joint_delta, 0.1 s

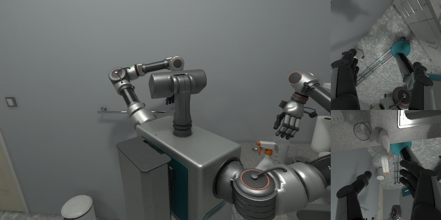R joints 101 30 -68 94 122 -107 -148, 537 -114 335, -24 24 -94, -72 -70 0, 66, tips 0 -43 145, 23 40 147, 0 40 147, -23 41 147. L joints 7 123 22 114 -48 99 -58, 324 360 401, 0 0 -100, 0 -100 0, 126, tips 0 76 145, 23 -74 147, 0 -74 147, -23 -74 147. Torso joints 739. Base. Camera -337 -454 722, 54 78 -32, 81 -59 -4

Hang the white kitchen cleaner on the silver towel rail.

R489503498519493513509493t500505500i500495500m500495500r500494500 L499500500500500500500500 B500500500
